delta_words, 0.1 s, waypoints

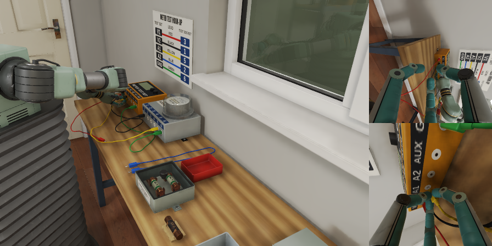R -319 587 1451, 58 47 66, -62 78 -1, 4, tips 0 -6 143, 13 4 145, -10 4 145. L -654 517 1485, 82 42 40, 14 -82 56, 28, tips 0 22 146, 19 -11 146, -19 -11 147. Base. Camera 1397, 0 45 89, 100 0 0

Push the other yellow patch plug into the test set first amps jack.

R right 13 up 1 away 7 tipaway 0 open 4t501501499i471492480m524498486 L right 0 tipaway 0 open 1t500499500i500500500m500500500 B501501500
